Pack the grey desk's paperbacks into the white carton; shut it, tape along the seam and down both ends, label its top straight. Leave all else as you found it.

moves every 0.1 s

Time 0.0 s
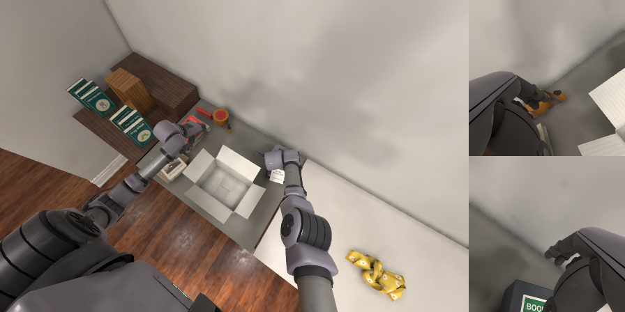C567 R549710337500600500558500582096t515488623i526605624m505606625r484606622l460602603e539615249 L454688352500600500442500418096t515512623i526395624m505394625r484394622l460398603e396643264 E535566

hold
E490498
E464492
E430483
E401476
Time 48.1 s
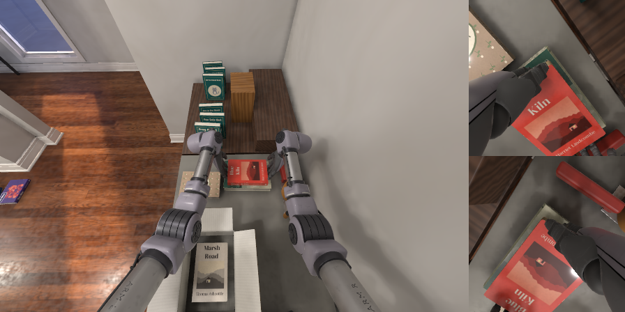C558 R525677349408540503540592499032t556604575i531645594m505656599r480647595l456620588e548627266 L503676350594533498533406499032t556396574i531355595m505344599r480354595l456377585e462622269 E500558

Rm500498503r500497503 Lm500503504
Ri500497504m500496505r500497504 Lm500504505
Ri499496505r500496505 Li500503503r500503503
R495496500 L506496499m500505506
R494489500m500496505r501495505 L506488499i499504504m500506507r500504504
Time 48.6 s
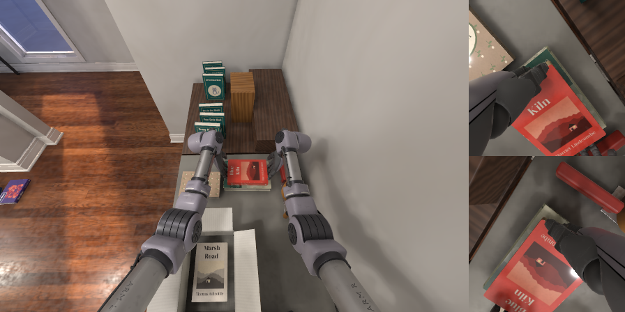C558 R525677349409541503541591499032t556604575i531645595m505656599r480647595l456620588e547627266 L503676350594534498534406499032t556396574i531355594m505344599r480354595l456377585e463622269 E500558

R493478501i499495505m500495506 L507478500500501497500m500507508
R493468504r501495506 L509468503500501498500
R493460507i499494506m500494507 L510460506500500499500m500508509
R493454509i499495506m500493508 L511454508501500500500
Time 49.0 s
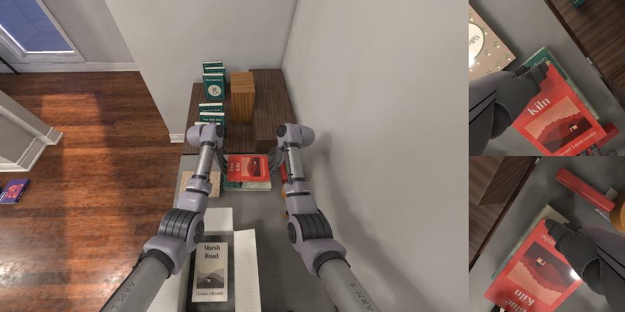C558 R525666351409541503541591499032t556604575i531645594m505656599r480647595l456620588e547626267 L504665351593536498536407499032t556396574i531355594m505344599r480354595l456377585e465621269 E500558

R493451510500499503500r501494507 L511452509500500500500m500509510
R493449511m500493508 L512451510500501500500i499504506r501504505
R490451511i499494507 L510453510500501500500m500510511
R486457509r501494507 L505457508500500499500i499506507m500511511
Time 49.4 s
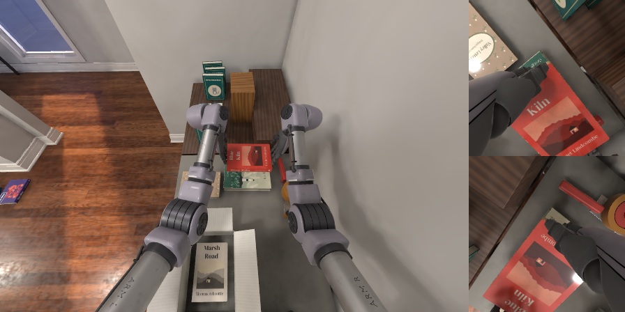C558 R524647354409542502542591499031t556604575i531645595m505656599r480646596l456620588e546619272 L505647355591542498542409498032t556396574i531354594m505344599r480353595l456377585e467612273 E500558

R476466506501499503500i499493508r501493507 L495466505500500498500i499507508m500511512r501505507
R464478503m500492508 L482479502500500497500i499508508m500511512r501506507
R456489501i499492509r501493508 L473490499i499507507m500511512r501506507
R455496499500499505500m500491509r501492508l500500499 L472496498500500496500i499507508m500511512r501504505
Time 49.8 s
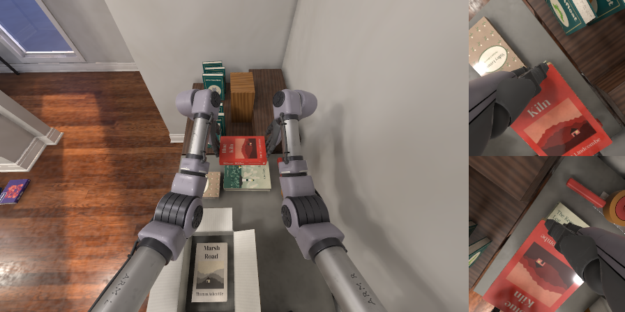C558 R515638356410544502544590499031t556604575i530644595m505655600r480646596l456621587e540613275 L496638357590544498544410499030t556396574i530356596m505346601r480354597l456377585e464610276 E500558

R464498499i499492509 L482498498i499507508m500511511r501505506
R478499500r501492508 L496499499m500510511r501506506
Rm500491509r501492508l499503496 Lm500510510r501508508
Rm500491510r501492509 Li499508508m500510510r501507507
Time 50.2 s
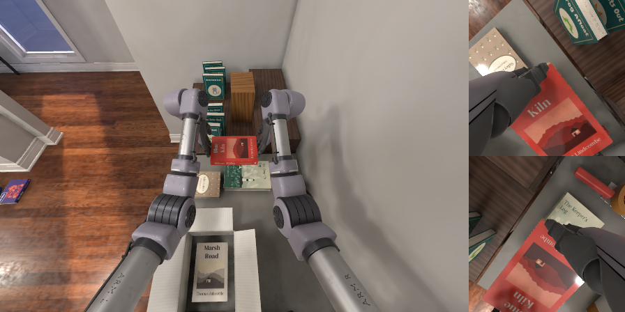C558 R508638356410544502544590500030t556604575i530644596m505654601r480645597l456619590e535612275 L489638356589545499545411499030t556396574i530356596m505346601r480355597l456377585e460612276 E500558

Lm500509509r501506506
Li499508508m500511510 B498503497
B494510488
Lm500511511 B489522474
